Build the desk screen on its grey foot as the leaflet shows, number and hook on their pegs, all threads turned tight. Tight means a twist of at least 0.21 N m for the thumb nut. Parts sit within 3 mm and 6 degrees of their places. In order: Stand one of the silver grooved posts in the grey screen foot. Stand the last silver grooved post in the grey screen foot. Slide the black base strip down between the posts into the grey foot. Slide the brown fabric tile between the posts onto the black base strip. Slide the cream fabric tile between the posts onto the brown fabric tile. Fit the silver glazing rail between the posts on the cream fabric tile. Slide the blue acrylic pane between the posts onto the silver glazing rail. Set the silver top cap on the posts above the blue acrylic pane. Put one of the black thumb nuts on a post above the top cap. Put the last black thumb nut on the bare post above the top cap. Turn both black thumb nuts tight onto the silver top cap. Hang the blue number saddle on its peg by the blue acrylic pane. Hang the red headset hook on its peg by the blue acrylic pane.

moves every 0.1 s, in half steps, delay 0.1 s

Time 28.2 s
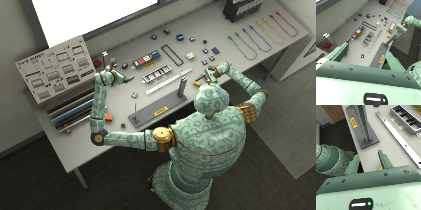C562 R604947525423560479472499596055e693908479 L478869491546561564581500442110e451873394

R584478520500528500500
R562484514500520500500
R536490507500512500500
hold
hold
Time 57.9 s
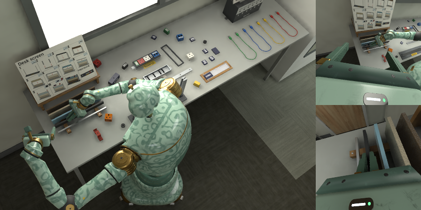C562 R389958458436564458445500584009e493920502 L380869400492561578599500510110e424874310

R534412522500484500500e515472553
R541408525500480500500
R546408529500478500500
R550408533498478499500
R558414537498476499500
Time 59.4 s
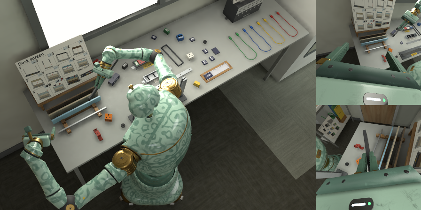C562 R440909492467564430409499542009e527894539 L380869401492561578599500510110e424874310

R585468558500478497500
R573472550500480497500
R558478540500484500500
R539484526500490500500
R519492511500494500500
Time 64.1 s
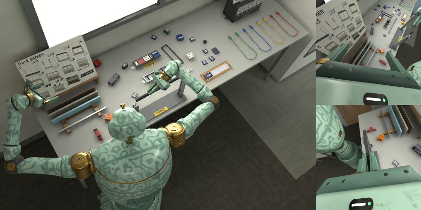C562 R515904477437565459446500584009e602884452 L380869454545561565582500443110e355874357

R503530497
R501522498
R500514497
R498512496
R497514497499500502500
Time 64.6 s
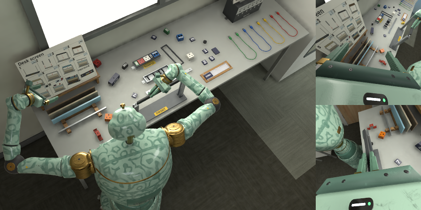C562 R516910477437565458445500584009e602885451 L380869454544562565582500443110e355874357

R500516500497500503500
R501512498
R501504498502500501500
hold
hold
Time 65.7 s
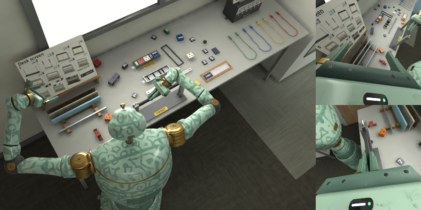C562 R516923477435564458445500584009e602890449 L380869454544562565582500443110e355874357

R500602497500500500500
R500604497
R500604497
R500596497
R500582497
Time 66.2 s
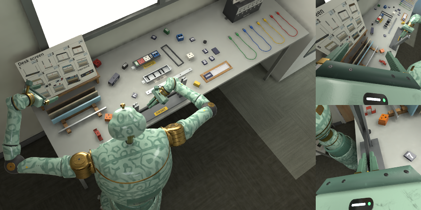C562 R516950477435563458445500584009e598900449 L380869454544562565582500443110e355874357

R500560497
R500540497
R500526497
R500520497
hold
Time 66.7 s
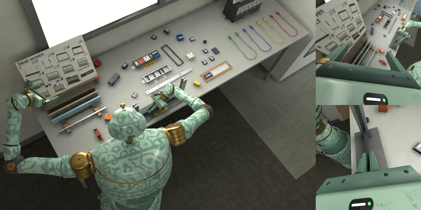C562 R516963477436564458446500584009e596905449 L380869454544562565582500443110e355874357

R500506497
hold
hold
R500500500500500500500
hold
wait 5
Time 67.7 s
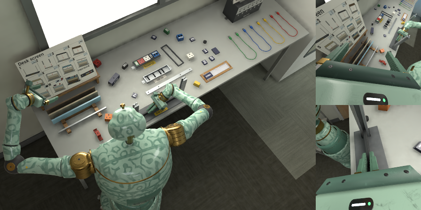C562 R516963477436564458446500584009e596905449 L380869454544561565582500443110e355874357

hold
R500500500500500500514
hold
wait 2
R500492500
R498476499499500502500
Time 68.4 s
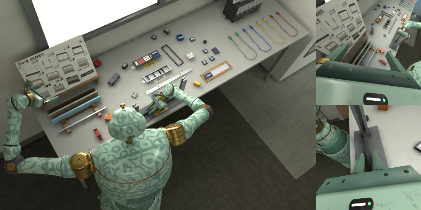C562 R516963477436564458446500584023e596905449 L380869454544561565582500443110e355874357

R490462499
R459458504500506500500
R427462511501510498500
R403472514500514497500
R393480516500514497500
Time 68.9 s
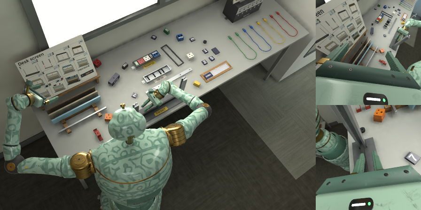C562 R502954479434564462451501587023e591905452 L380869454544562565583500443110e355874357

R391484516501514498500
R392482517503516497500
R391482516503516497500
R391482516503516497500
R391484516501516498500
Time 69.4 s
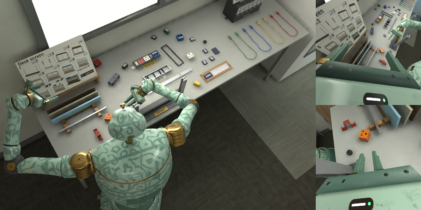C562 R474950483431566471462501593023e573910461 L380869454544562565583500443110e355874357

R392484517503516497500
R393484516503516497500
R391484516503516497500
R392484517503516497500
R392484517503514497500
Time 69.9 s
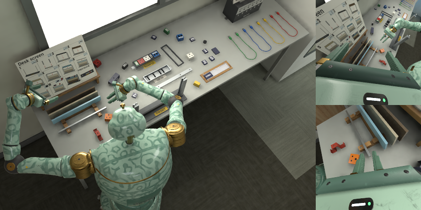C562 R446946488430568481475501597023e549910466 L380869454544562565583500444110e355874357

R396484516503514497500
R402486515503514497500
R421488511501512498500
R442492508501510498500
R471496506
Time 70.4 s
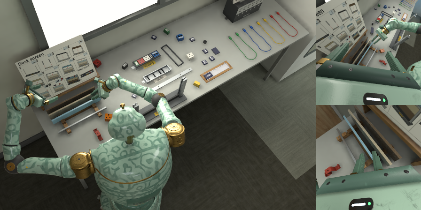C562 R423943491430570488485501599023e526905466 L380869454544562565583500443110e355874357

hold
hold
hold
hold
B500500501
B502498506
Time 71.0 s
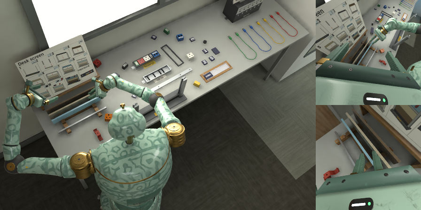C562 R422943492430570489486501599023e525905466 L380869454544561565583500444110e355874357

B506495514
B511492524
B515490533
B518488541
B520486548
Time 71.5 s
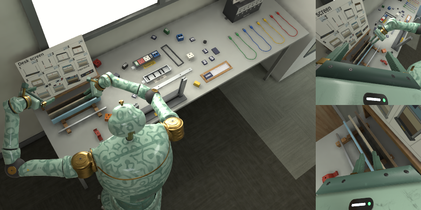C562 R411943491431570483477501597023e517905475 L373869450538562569587500452110e357874350

B523484553
B524483555
B525482557
B524483556
B523484553
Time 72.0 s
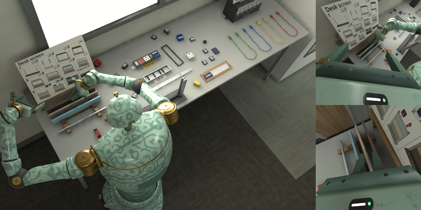C562 R390943487436570469458501591023e496905491 L361869438524562575595500470110e365874338

B522485549
B519487543
B515489535
B511492526
B507495516
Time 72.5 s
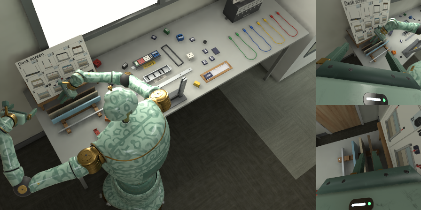C562 R375943480441570461445501584023e479905500 L353869429513561578599500484110e371874330

hold
hold
hold
hold
hold
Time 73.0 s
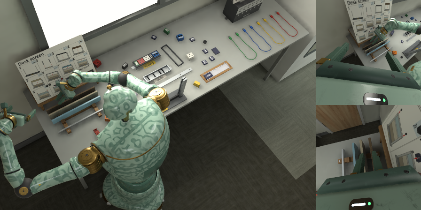C562 R373943480441570460444501583023e478905501 L352869428512561578599500485110e372874329

R497500503
R495502503503500500500
hold
R498500499
hold
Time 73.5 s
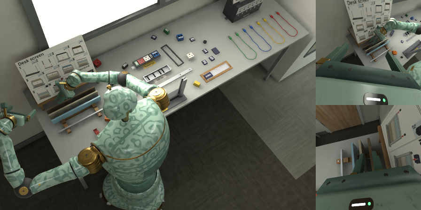C562 R373943480441571461444500583023e477904501 L352869428512561578599500485110e372874329

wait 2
R502520504500502500500
R503538508500504500500
R505546507
R502538504
R502532501
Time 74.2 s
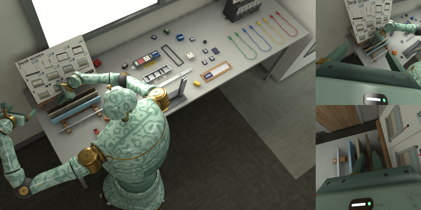C562 R373950482441571462446500584023e477908499 L352869428512562578599500485110e372874329

R500526500
R501524498
R501522498
R501512498
hold
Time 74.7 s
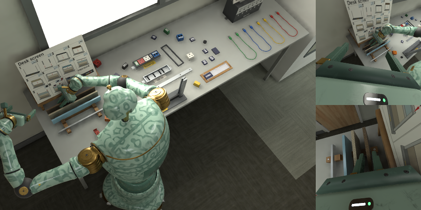C562 R373957482441571462446500584023e477910496 L352869428512562578599500485110e372874329

hold
R502498501500502500477
hold
hold
hold
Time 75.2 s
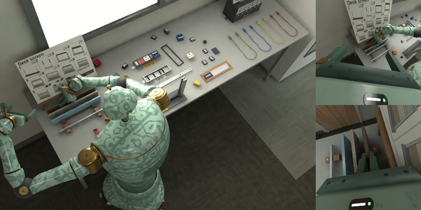C562 R373957482440571462447500585009e477910497 L352869428512561578599500485110e372874329

R500496500
R501476498
R504452501500498500500
R522428506500494500500
R539414510500490500500
R552404513500488500500
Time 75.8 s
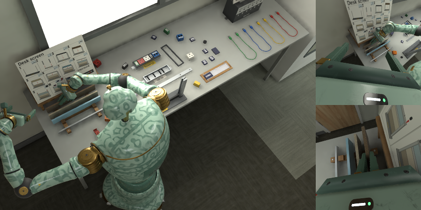C562 R376947483441571461445500583009e481906504 L352869428512561578599500485110e372874329

R559404514498486499500
R563406515498484499500
R568410517498484499500
R576416519500484500500
R584424523500484500500e559472538
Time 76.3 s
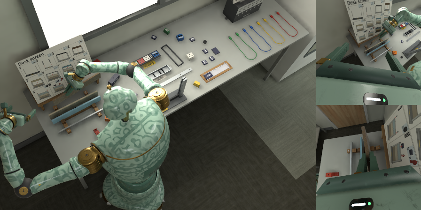C562 R391923486446571454435500576009e494895517 L352869428512561578599500485110e372874329

R592436525498484499500
R598446524498484499500
R602456526498484499500
R605462528500484500500
R607466529500484500500
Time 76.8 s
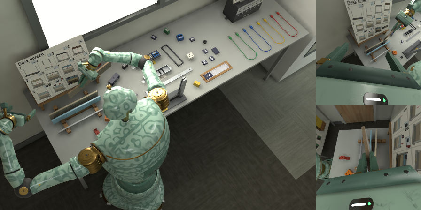C562 R416909493452570448426500567009e514890524 L352869428512561578599500485110e372874329

R610468529498486499500
R608468528498486499500
R608468528500484497500
R605468528501484498500
R601470527500486500500
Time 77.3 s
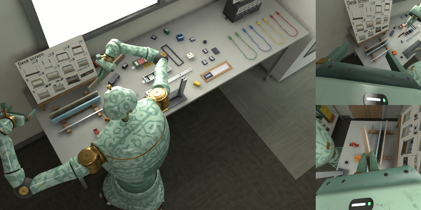C562 R444901500459571442418500558009e536884526 L352869428512561578599500485110e372874329

R584474523498488499500
R562480517498490499500
R533488508
hold
R503498500
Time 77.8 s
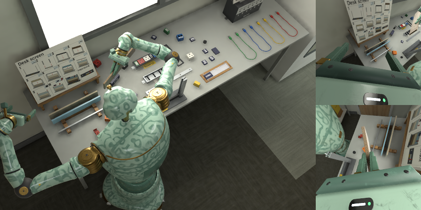C562 R460896504463570439414500551009e547880525 L352869428512561578599500485110e372874329

hold
hold
B498503492
B494508478
B491514462
B488519448
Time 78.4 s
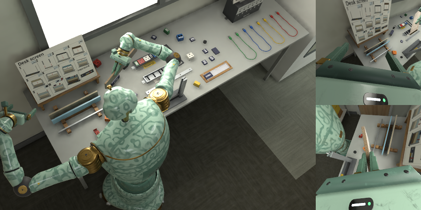C562 R464896503461570440416500555009e554880518 L353869432515562577598500481110e368874333

B485523437
B483525429
B483526426
B483526427
R500500500501500498500 B484525432
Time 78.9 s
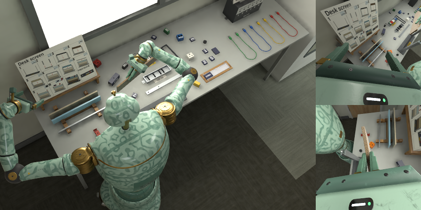C562 R488896494448570451432500573009e580880486 L364869450533562572591500458110e354874352

B486522442
B488517455
B492511469
B496505485
hold
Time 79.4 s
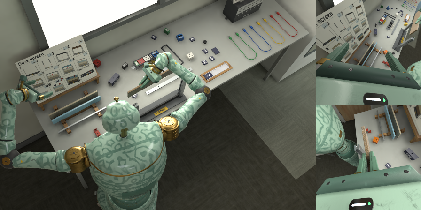C562 R503896484441571461445500583009e590880464 L373869462545561565582500443110e348874365

hold
hold
hold
hold
R501498498
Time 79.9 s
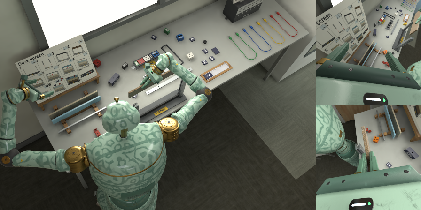C562 R503896484441571461445500583009e590880464 L373869462545562565582500443110e348874365

hold
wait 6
R518498489501500498500
R540500479
R556500472501500496500
R559502469
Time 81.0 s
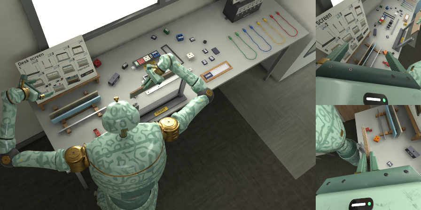C562 R508896481441571462445500584009e596878459 L373869462545561565582500443110e348874365

R545518476500500497500
R526532485
R511534494500500497500
R504524498
R498516499
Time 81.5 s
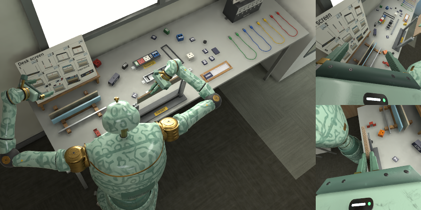C562 R516902477443572462445501584009e602877452 L373869462545562565582500443110e348874365

R497512497500500500500
R498516496499500502500
R501518498497500503500
R503512500
hold
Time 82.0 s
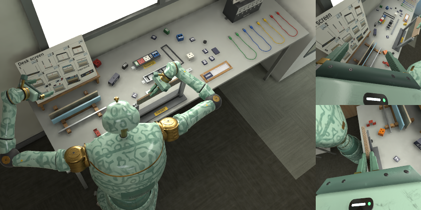C562 R516906477441571461446501584009e602878452 L373869462545562565582500443110e348874365

R501500498500500500500
hold
hold
R501502498
R500520497
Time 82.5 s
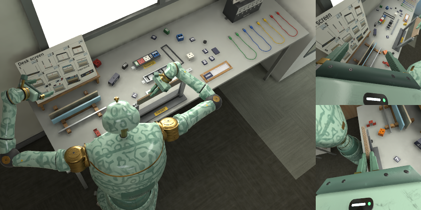C562 R516907477441571461446501584009e602878451 L373869462545562565582500443110e348874365

R500544497
R501574498
R501594498
R501606498
R501608498
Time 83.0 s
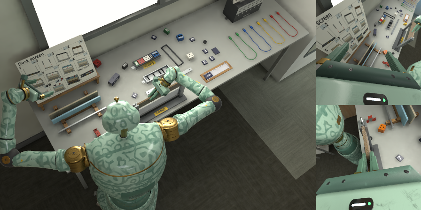C562 R516924477441571461446501584009e602882451 L373869462545562565582500443110e348874365

R501602498
R501590498501498498500
R503568497
R503546497
R501532498
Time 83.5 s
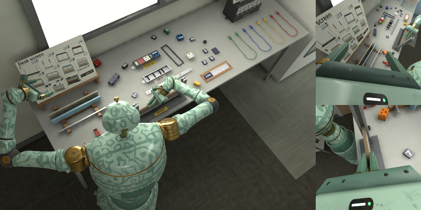C562 R516946477441571461446501584009e600889452 L373869462545562565582500443110e348874365

R500522497
R500512497
hold
hold
R500500500500500500500
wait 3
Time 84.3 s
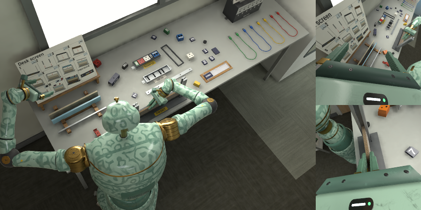C562 R516950477441571461446501584009e599890452 L373869462545562565582500443110e348874365

R500498500
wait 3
R500498500500500500514
R501500498
hold
R501488498
R501468498
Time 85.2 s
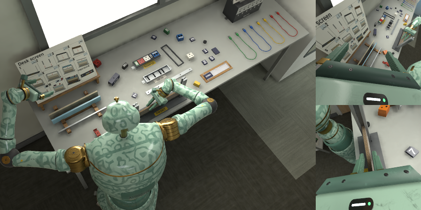C562 R516950477441571461446501584023e599890452 L373869462545561565582500443110e348874365

R493446499500502500500
R477430502499506502500
R448440505497510503500
R416470509499512504500
R393492510499510504500
